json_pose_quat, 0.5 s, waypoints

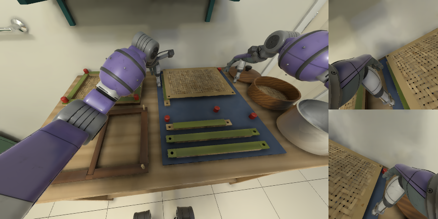R 683 -410 50, 0 15 -99, 100 -6 -1, 92, tips 15 -7 124, 24 100 125, 6 101 125, -10 41 66. L 684 -16 50, 1 -13 -99, -100 -4 0, 92, tips 15 7 124, 21 -100 126, 4 -100 125, -12 -101 122. Base. Head -5 50. Camera 190 -7 383, 64 -6 -77, -9 -100 0
{"right": {"position": [0.683, -0.410, 0.050], "rotation": [0.053, -0.725, -0.685, -0.051], "gripper": 0.092, "thumb": [0.015, -0.007, 0.124], "index": [0.024, 0.100, 0.125], "middle": [0.006, 0.101, 0.125], "ring": [-0.010, 0.041, 0.066]}, "left": {"position": [0.684, -0.016, 0.050], "rotation": [0.046, 0.721, -0.690, 0.049], "gripper": 0.092, "thumb": [0.015, 0.007, 0.124], "index": [0.021, -0.100, 0.126], "middle": [0.004, -0.100, 0.125], "ring": [-0.012, -0.101, 0.122]}, "base": [0.000, 0.000, 0.000], "head": [-0.086, 0.871]}

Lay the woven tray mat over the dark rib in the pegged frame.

{"right": {"position": [0.684, -0.406, 0.040], "rotation": [0.051, -0.724, -0.686, -0.051], "gripper": 0.091, "index": [0.024, 0.099, 0.125]}, "left": {"position": [0.684, -0.017, 0.041], "rotation": [0.049, 0.724, -0.686, 0.053], "index": [0.021, -0.100, 0.125], "middle": [0.004, -0.101, 0.125]}, "head": [-0.085, 0.871]}
